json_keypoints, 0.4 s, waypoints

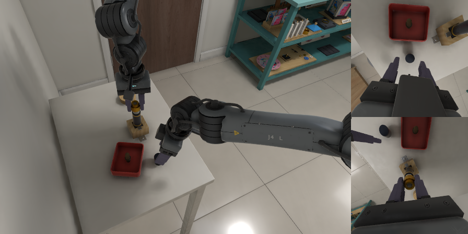R 395 22 132, 0 1 -100, 100 8 0, 29. L 318 161 65, 28 -8 -96, -29 -96 -1, 54. Base. Camera 365 566 726, -12 -63 -77, -99 12 6
{"right": {"points": [394.3, 21.4, 251.6, 370.2, 20.6, 131.5, 419.1, 24.3, 131.7]}, "left": {"points": [284.8, 170.5, 180.1, 307.7, 125.4, 65.1, 329.3, 196.1, 65.5]}, "base": [0.0, 0.0, 0.000]}

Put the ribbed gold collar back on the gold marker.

{"right": {"points": [393.0, 24.7, 248.1, 383.6, 24.7, 128.1, 403.7, 26.2, 128.2]}, "left": {"points": [283.4, 171.3, 180.9, 306.2, 126.3, 65.9, 327.9, 197.0, 66.3]}, "base": [-0.5, 0.2, 0.000]}
